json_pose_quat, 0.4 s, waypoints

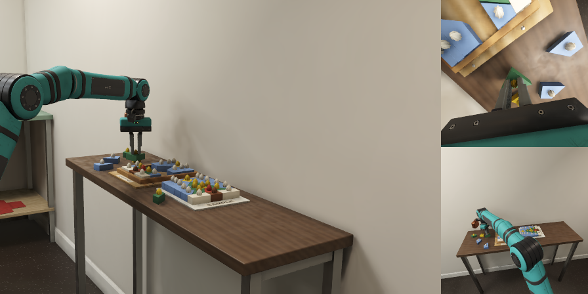R 686 590 59, 0 0 -100, -99 13 0, 14. Camera 312 -1240 437, 35 92 -19, 93 -36 3
{"arm": {"position": [0.686, 0.590, 0.059], "rotation": [0.000, 0.660, -0.751, 0.001], "gripper": 0.014}}

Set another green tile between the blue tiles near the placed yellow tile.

{"arm": {"position": [0.709, 0.531, 0.098], "rotation": [0.000, 0.872, -0.489, 0.000], "gripper": 0.007}}
